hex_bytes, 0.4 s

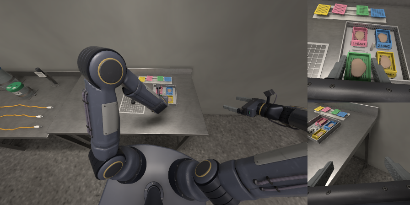R 465 497 347, -42 57 70, 86 0 52, 110. L 36 576 451, 5 66 75, 100 0 -7, 51. Base. Camera 656, 0 82 57, 100 0 0

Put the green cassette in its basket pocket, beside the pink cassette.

80080080080080080000082E80BA1A80482A80A926800800800
